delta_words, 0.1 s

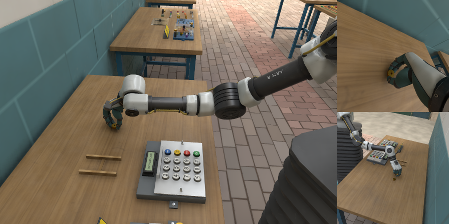R -198 591 746, 1 100 0, -81 1 58, 18, tips 15 29 124, 23 62 125, 6 62 125, -10 40 64, -21 39 58. Base. Camera 608, 1 58 82, 100 -2 0

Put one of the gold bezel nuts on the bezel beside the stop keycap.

R right 4 up 22 near 2 tipaway 0 close 16t501511496i499493498m500494497r500500497l501500498 B500500500
